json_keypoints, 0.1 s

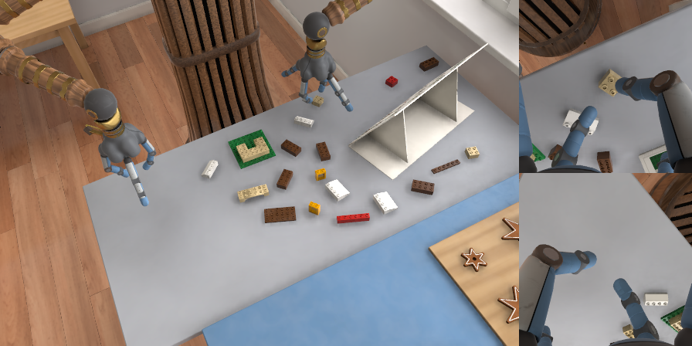R 388 -449 122, 0 0 -100, 5 100 0, 41, tips 0 -30 179, 146 0 157, 0 30 179, -146 0 157. L 324 218 57, 0 0 -100, -38 92 0, 44, tips 0 32 178, 143 0 160, 0 -31 179, -146 0 157. Base. Camera 1342 -357 1197, -56 18 -81, 42 90 -9
{"right": {"points": [388.5, -449.6, 242.0, 387.0, -479.9, 121.9, 389.9, -418.8, 122.1], "thumb": [0.0, -30.5, 178.6], "index": [146.3, 0.0, 157.1], "middle": [0.1, 30.3, 178.9], "ring": [-146.2, 0.0, 157.2]}, "left": {"points": [323.8, 218.5, 176.7, 311.7, 247.4, 56.6, 336.2, 188.6, 56.8], "thumb": [0.0, 31.9, 178.4], "index": [143.5, 0.0, 159.9], "middle": [-0.1, -31.4, 178.7], "ring": [-146.4, 0.0, 157.3]}, "base": [0.0, 0.0, 0.000]}

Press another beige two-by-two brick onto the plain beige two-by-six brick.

{"right": {"points": [388.7, -449.4, 241.9, 387.2, -480.0, 121.9, 390.1, -418.7, 121.9], "thumb": [0.0, -29.9, 178.7], "index": [146.8, 0.0, 156.5], "middle": [0.1, 30.7, 179.0], "ring": [-146.8, 0.0, 156.5]}, "left": {"points": [320.4, 226.8, 174.6, 309.0, 256.2, 54.4, 332.0, 196.4, 54.7], "thumb": [0.0, 31.6, 178.5], "index": [147.0, 0.0, 156.4], "middle": [-0.1, -31.4, 177.9], "ring": [-145.5, 0.0, 158.0]}, "base": [0.1, 0.0, 0.000]}
